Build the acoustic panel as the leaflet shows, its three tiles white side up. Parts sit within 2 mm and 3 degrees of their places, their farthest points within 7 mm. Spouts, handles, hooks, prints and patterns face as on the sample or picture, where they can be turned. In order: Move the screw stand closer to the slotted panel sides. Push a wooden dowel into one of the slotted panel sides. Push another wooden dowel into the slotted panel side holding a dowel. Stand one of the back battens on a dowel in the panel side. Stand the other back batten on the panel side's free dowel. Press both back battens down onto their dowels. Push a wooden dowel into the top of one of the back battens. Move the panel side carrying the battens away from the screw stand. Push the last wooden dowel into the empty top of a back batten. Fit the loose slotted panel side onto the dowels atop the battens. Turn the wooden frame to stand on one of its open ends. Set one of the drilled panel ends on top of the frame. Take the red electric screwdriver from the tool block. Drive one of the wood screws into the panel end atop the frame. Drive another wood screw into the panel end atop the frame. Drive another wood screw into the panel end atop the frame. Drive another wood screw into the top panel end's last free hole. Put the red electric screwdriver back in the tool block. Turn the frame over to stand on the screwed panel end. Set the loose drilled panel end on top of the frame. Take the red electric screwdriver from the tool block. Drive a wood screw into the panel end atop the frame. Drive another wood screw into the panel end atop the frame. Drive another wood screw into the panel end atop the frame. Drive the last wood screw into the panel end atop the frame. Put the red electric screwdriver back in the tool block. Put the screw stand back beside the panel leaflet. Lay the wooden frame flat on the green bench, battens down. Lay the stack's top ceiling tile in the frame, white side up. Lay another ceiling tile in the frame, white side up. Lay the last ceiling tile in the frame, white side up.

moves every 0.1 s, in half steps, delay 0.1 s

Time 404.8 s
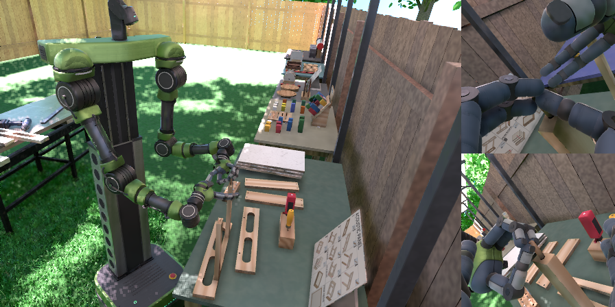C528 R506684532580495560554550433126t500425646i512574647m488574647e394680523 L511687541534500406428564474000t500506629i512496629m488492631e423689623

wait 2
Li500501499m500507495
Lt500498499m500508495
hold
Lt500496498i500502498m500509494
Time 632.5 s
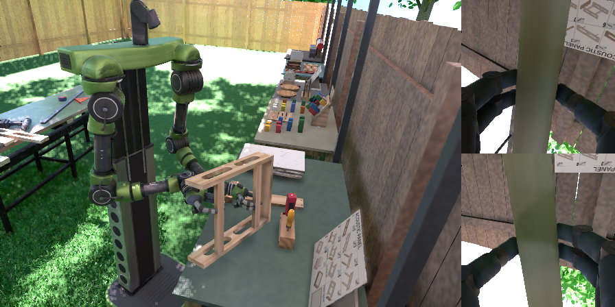C528 R499684489582502443556516582031t500475644i512523646m488523646e380689513 L541715533564497424576516563031t500523643i512475646m488475646e438687627

R513450536466500531500 L473544491466502531500
R515452537466500531500 L470542488467502532500t500462480i500536482
R516452539466502531500 L469540487467502534500
R518454540466502529500 L467536484467502534500
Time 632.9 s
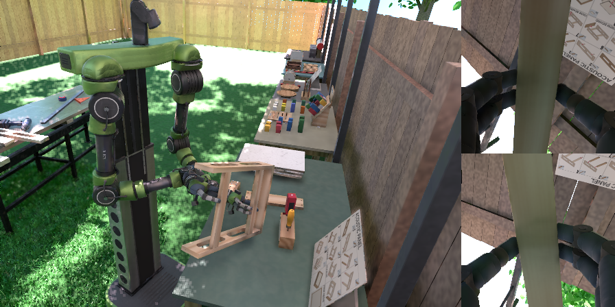C528 R502676495582506443550543575031t500475644i512523646m488523646e383689513 L536723532565494424571542557031t500523643i512475646m488475646e439687628

R520454541466502529500 L466532484465502533500
R521452543468502530500 L465524481466502531500
R523448544466500531500 L463516478466502531500
R525448545466500531500 L462508478467502532500
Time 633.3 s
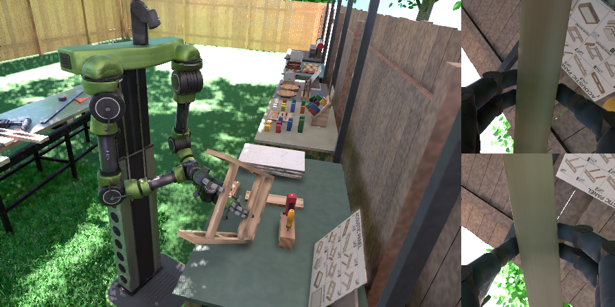C528 R505671500580509441543560567031t500476644i512523646m488524646e388690514 L532727529566491425563560549031t500524644i512475646m488476646e441687629

R527450546466500531500 L461506475467502532500
R527456546466500529500t500539478i500466484 L459506474467502532500
R528464546466500529500 L459508472466502531500
R528474546466502529500 L458510470466502531500
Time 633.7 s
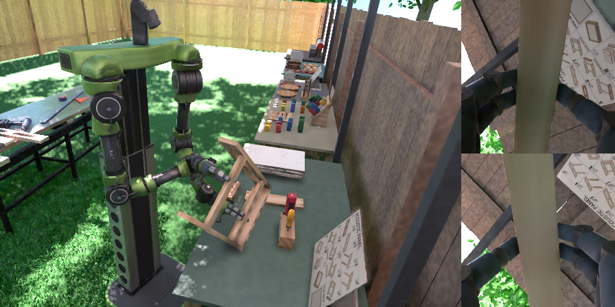C528 R510664507579511439531577555031t500476643i512524646m488524646e394690517 L527728525567489427552577536031t500524644i512476646m488476646e443687630

R530484547466502531500 L458514470466502531500
R532494548466500531500 L457520467466502531500
R533506546466500531500 L457524467466502531500
R533516546466500531500 L455528466466502531500
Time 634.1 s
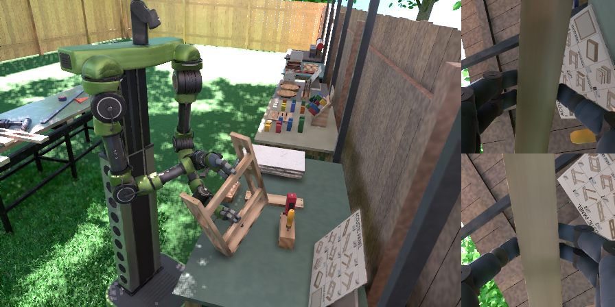C528 R515663514576513437518590540031t500476643i512524646m488524646e399690519 L521731520569487429538590521031t500524644i512476646m488476646e445687629

R533528546466500531500t500539480m500465484 L456532465466502531500
R532536543468500530500 L458534465467502532500
R531542541469500528500 L460536466468502530500
R527544535472498525500 L465534470471502527500
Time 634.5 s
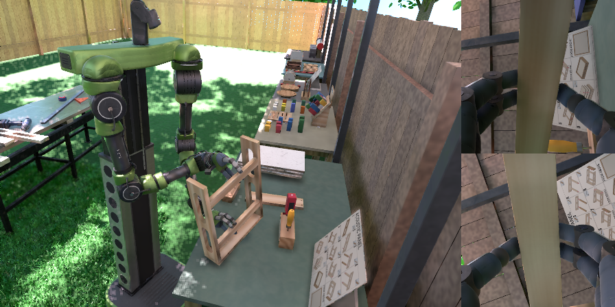C528 R520668521574514434503597523031t500477643i512524646m488525646e404689522 L515736515571486431523597504031t500524644i512476646m488476646e448688626

R524542531476498522500 L469530474476502522500
R518536525482498518500 L476524479482502518500
R512530518486500514500 L480520485486502514500
R506524511 L487518490
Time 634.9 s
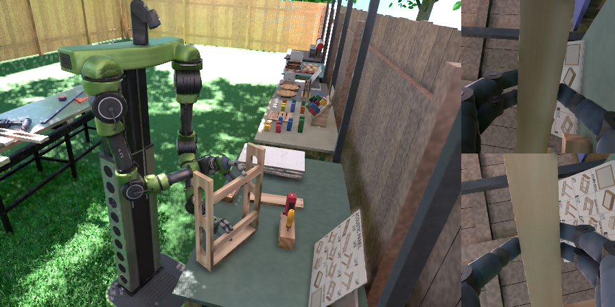C528 R524675525572514432491599511031t500477643i512525646m488525647e406689523 L511741511572486432511599492031t500524644i512476646m488476646e450689623

R502522505 L489520495
R499522502t500537480i500464483m500464482 L494520498
R497520501 L496520500
L496514500
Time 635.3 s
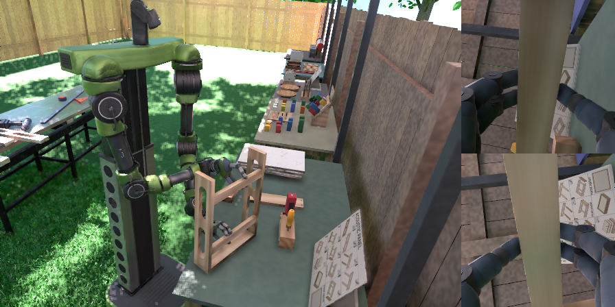C528 R524679525572514432490599510031t500477643i512525646m488525647e407689524 L511744510572486432510599490031t500524644i512476646m488476646e450689621

R497506501
L496502500
hold
hold
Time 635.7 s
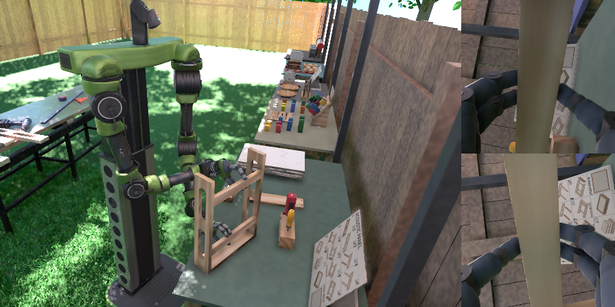C528 R524679525572513432491599510031t500476643i512525646m488525647e407688524 L511745510572486432510599490031t500524644i512476646m488476646e451689620

R500502500t500529487i500472489m500472488 Lt500469486i500527489m500526490
Rt500510497i500490497m500490497 Lt500489497i500510498m500509498
R497500501t500499500i500501500m500501500 L497500501t500501500i500499500m500499500
R497498501500500500500t500498500i500502500m500502500 L497498501t500502500i500498500m500498500
Rt500498500i500503500m500503500 Lt500503500i500498500m500498500
Rt500497500i500503500m500503500 Lt500504500i500497500m500497500
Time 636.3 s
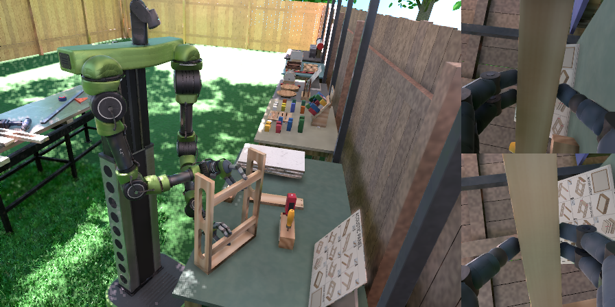C528 R524679526572513432491599510037t500474644i512528646m488528647e407689524 L511745511572486432510599490037t500527644i512473646m488473646e451689621

Rt500490501i500509500m500509500 Lt500509500i500492500m500492500
Ri500507500 Lt500508501
Rt500493501m500505499 Lm500494500
Rt500497501m500502500
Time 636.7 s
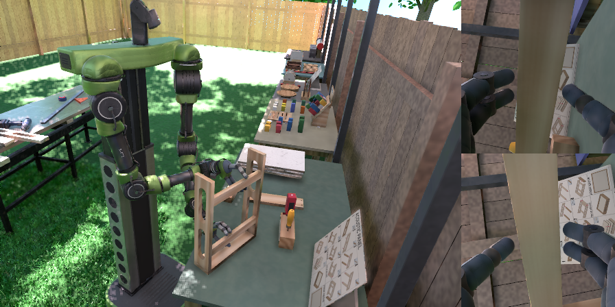C528 R524679525572513432491599510054t500464645i512535646m488535646e407689524 L511745511572486432510599490053t500536645i512466646m488465646e451689621

hold
hold
R491498507 L481502514t500508500i500491500m500492500
R484496513 L463506532t500517500i500483500m500483500
R473494523 L442510552t500524500i500476500m500476500
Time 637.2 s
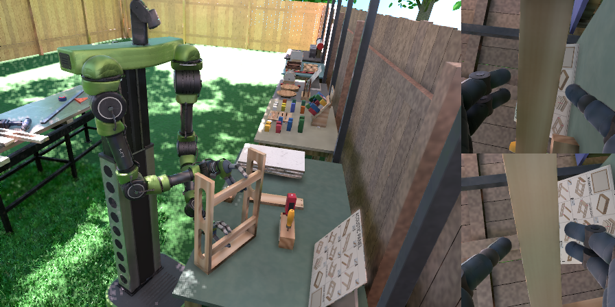C528 R523679526572513432491599510055t500463645i512535646m488536647e406689524 L508746513572486432510599491075t500547646i512455646m488455647e451689622

R466492529 L429512568t500518500
R460490535 L419514575i500489500
R456490538 L418514579497498501500
R455490542 L435508573495492511500m500499500
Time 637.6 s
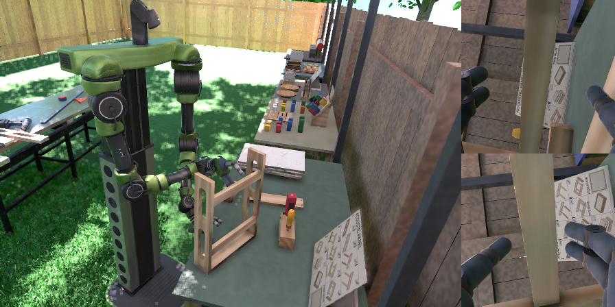C528 R518678531572513432491599510055t500463645i512535646m488536647e404689523 L498748522572486432510599491103t500561646i512440647m488440646e453687631

R453490541 L454500563493484523500
R453492541 L480494548490478535500
R453490541 L498490536490474541500
R452488543 L511486526491474544500
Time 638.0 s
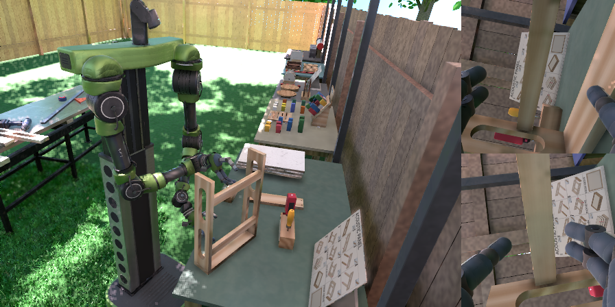C528 R511677538572513432491599510055t500463645i512535646m488536647e402689523 L493748532581497441494599486104t500561646i512440647m488440647e457685638

R453484541 L518484518491472544500
R457468536 L524482516491472544500
R466452529 L527482513488472545500
R478434517 L530482510488472545500
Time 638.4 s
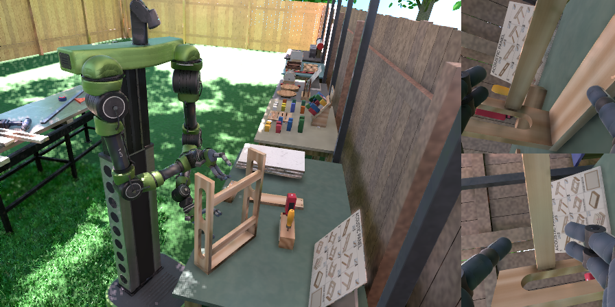C528 R505673543572513432491599509055t500463645i512535646m488536647e401689524 L497746534587511452476595480104t500561646i512440647m488440647e455684642

R491424507 L531480508488472545500
R502420496 L531480508488472545500
R508420490 L531480508489472543500
R511426485 L532482507489472543500
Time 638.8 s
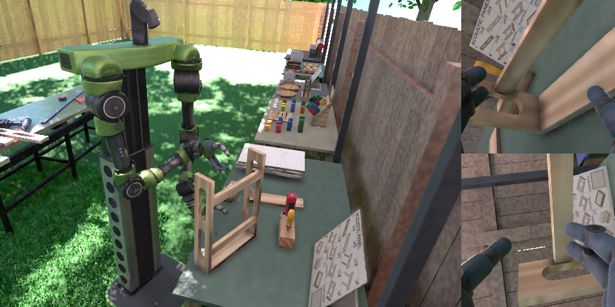C528 R505662544572514432490599510055t500463645i512535646m488536647e402689525 L502744536588530464459586469104t500561646i512440647m488440647e449683642

R511432485 L528482505489472543500
R510440487 L524484504489474543500
R510450487 L519486501490476539500
R508460490 L513490501493480534500
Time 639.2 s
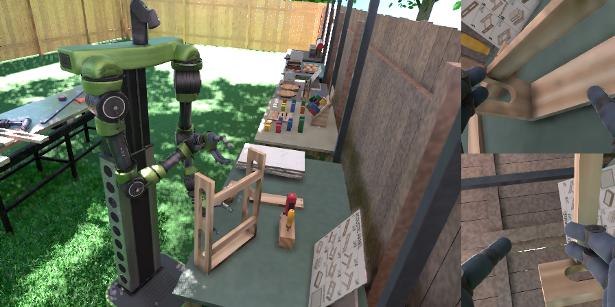C528 R507652542572514432490599510055t500463645i512535646m488536647e404689526 L506742537584547474446573458104t500561646i512440647m488440647e444684640

R506470492 L507494499494484526500
hold
hold
hold
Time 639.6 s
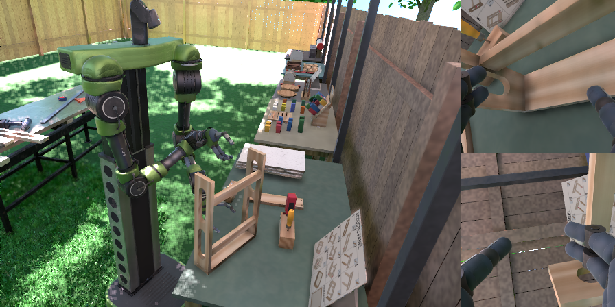C528 R508649541572514432491599510055t500463645i512535646m488536647e405688527 L507741537580556478441565452104t500561646i512440647m488440647e443685638

hold
hold
B499503500
B496510500
B492521500
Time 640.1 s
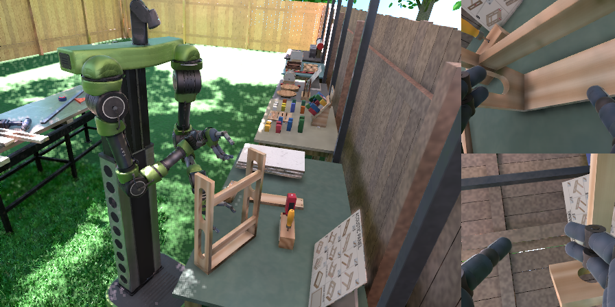C528 R508649541572514432491599510055t500463645i512535646m488536647e406688528 L507741538580556478441565452104t500561646i512440647m488440647e443685639

B487532500
B483542500
B480551500
B478558499
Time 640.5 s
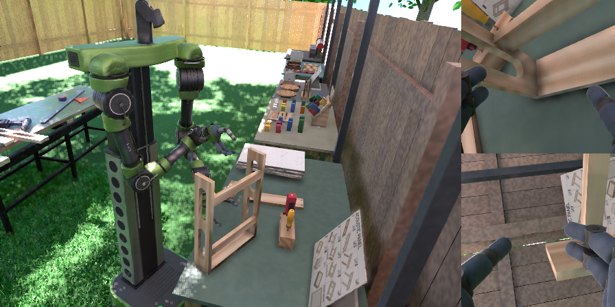C528 R511649558572513432491599510055t500463645i512535646m488536647e409688545 L510741555580556478441565452104t500561646i512440647m488440647e446684656

B476562499
B476564500
B476564500
B476562500
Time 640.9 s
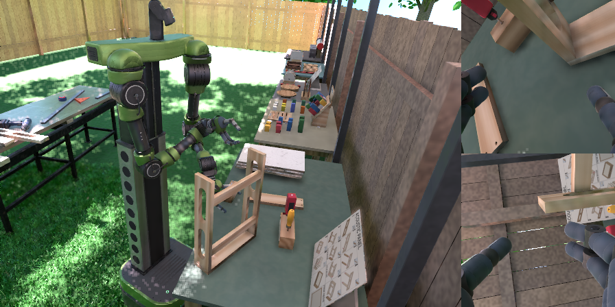C528 R518649586572513432491599510055t500463645i512535646m488536647e415688572 L516741582580556478441565452104t500561646i512440647m488440647e453685683

B477558500
R496498498 B480552500
B483544500
B486534500
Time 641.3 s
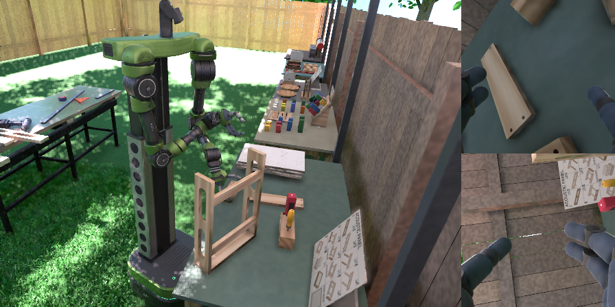C528 R522649610572513432491599509055t500463645i512535646m488536647e420688595 L521741606580556478441565452104t500561646i512440647m488440647e458685706

B490524500
B495512500
hold
hold
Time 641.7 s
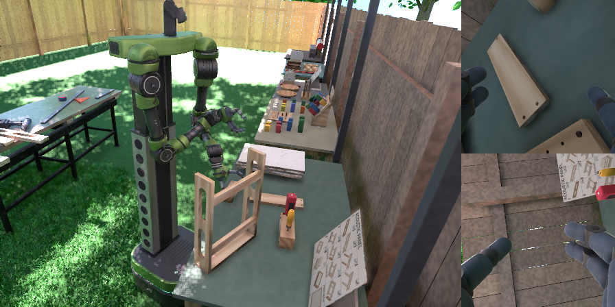C528 R524649616572513432491599509055t500463645i512535646m488536647e421688602 L522741613580556478441565452104t500561646i512440647m488440647e459685712

hold
hold
hold
hold
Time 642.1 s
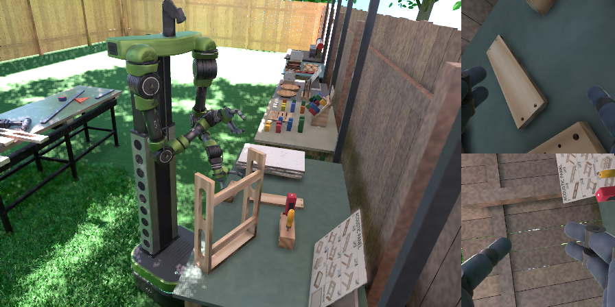C528 R524649615572513432491599510055t500463645i512535646m488536647e421688602 L522741612580556478441565452104t500561646i512440647m488440647e459685712

hold
hold
hold
R480498492 L499498497498496504500
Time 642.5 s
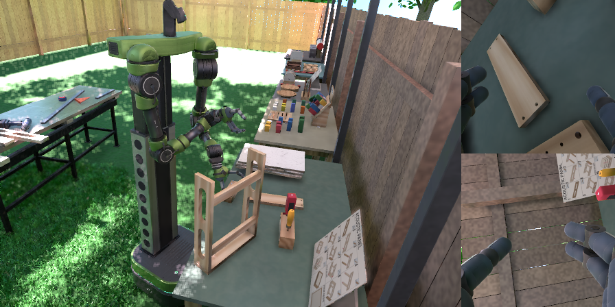C528 R524649616572513432491599510055t500463645i512535646m488536647e421688602 L523741612580556478441565452104t500561646i512440647m488440647e459685712

R460496488 L503498499497490512500
R431496483 L512498503496482520500
R408496477 L523498503494474526500
R388498473 L535500504492470531500
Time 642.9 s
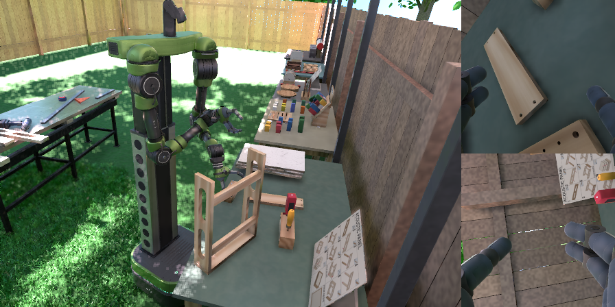C528 R514648613572513432491599510055t500463645i512535646m488536647e416689598 L525741613576563484440558445104t500561646i512440647m488440647e458685710

R375498472 L549500507493468534500
R377500473 L561504510492466536500
R388502478 L571504512492466536500
R409502484 L578506515491466537500
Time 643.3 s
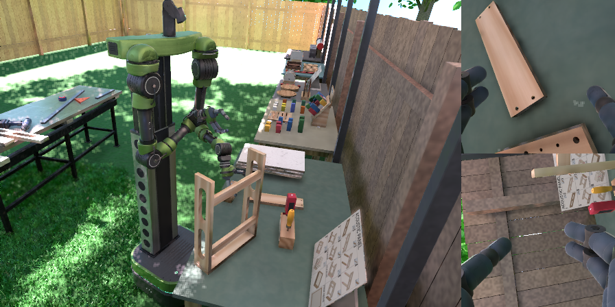C528 R498648610572513432491599510055t500463645i512535646m488536647e406690587 L532742614567574492441546434104t500561646i512440647m488440647e457687701

R431502489 L584506517491466537500
R457502495 L587508519491466537500
L591508520492464536500
R489500500 L591510520492464536500
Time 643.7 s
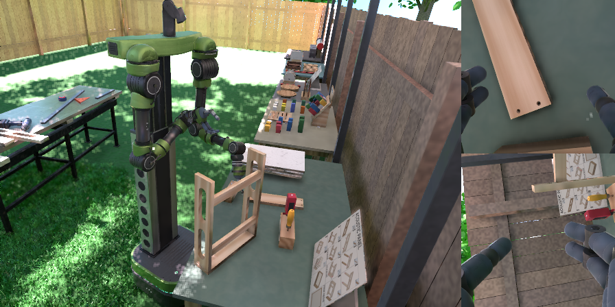C528 R490649608572513432491599510055t500463645i512535646m488536647e402689581 L544744616552586499446531422104t500561646i512440647m488440647e462689690

L594510519492464536500
L594512519491466537500
L594514519491466537500
L591516520491466537500
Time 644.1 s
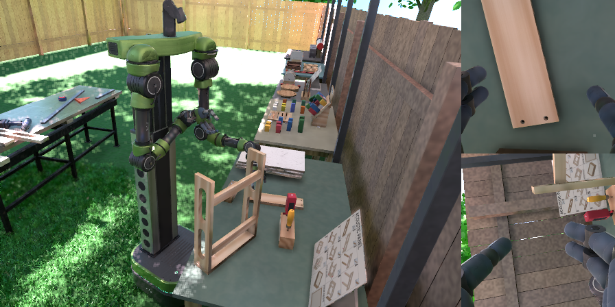C528 R489649608572513432491599510055t500463645i512535646m488536647e402689581 L558746619534594502456518412104t500561646i512440647m488440647e474690680

L589520521492466536500
L589524521492466536500
L587532521492466536500
L581544518493468534500
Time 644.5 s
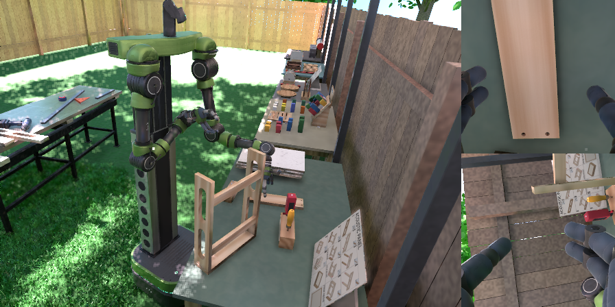C528 R489649608572513432491599510055t500463645i512535646m488536647e402689581 L572750622515599502470507405104t500561646i512440647m488440647e490687674

L569556516492470529500
L547558511495478522500
L525554508
L511538505
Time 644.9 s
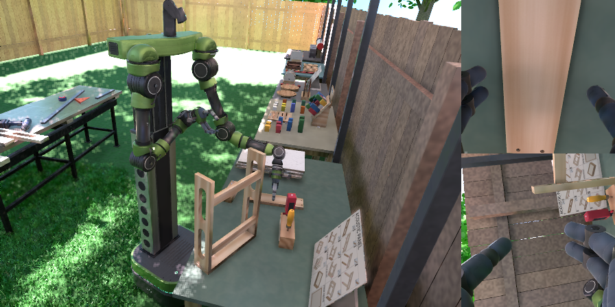C528 R490649608572513432491599510055t500463645i512535646m488536647e402689581 L580759624500600500483501402104t500561646i512440647m488440647e504682671

hold
hold
hold
hold
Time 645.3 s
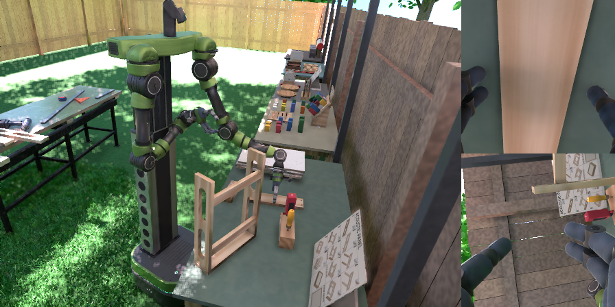C528 R489649608572513432491599510055t500463645i512535646m488536647e402689581 L581762625500600500483500401104t500561646i512440647m488440647e506681670

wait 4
L498498499
hold
hold
L497514501
L497530501
L497544503498500499500
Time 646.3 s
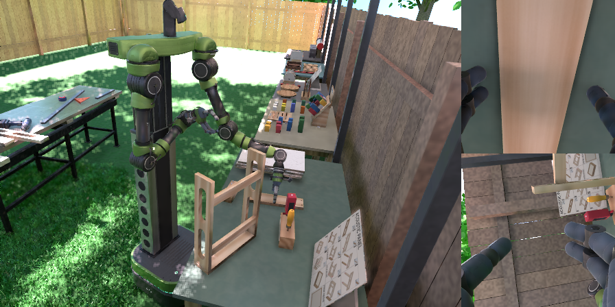C528 R489649608572513432491599510055t500463645i512535646m488536647e402689581 L581763624500600500483500401104t500561646i512440647m488440647e506681670

L499544502
L499532502
L497518501
hold
